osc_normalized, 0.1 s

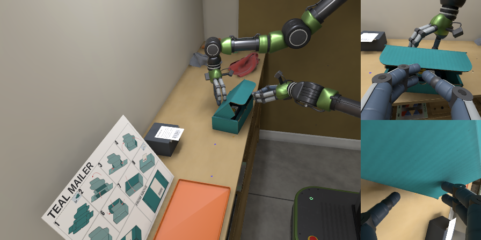R 630 -1 951, -31 63 -72, -31 65 70, 69, tips 0 -44 145, 12 42 147, -12 42 146. L 471 23 1007, 92 -15 -35, -16 -99 0, 3, tips 0 11 145, 12 -9 146, -12 -11 146. Base. Camera 388 1133 1674, 30 -76 -58, -95 -30 -10

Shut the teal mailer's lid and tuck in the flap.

[0.000, -0.002, 0.000, 0.000, 0.000, 0.000, -0.09, 0.000, 0.000, 0.000, 0.000, 0.000, 0.000, 0.000, 0.000, 0.000, 0.000, 0.000, 0.000, 0.000, 0.000, 0.000, 1.00, 0.000, -0.033, -0.015, 0.000, 0.026, -0.014, 0.000, 0.020, -0.007, 0.000, 0.000, 0.000]
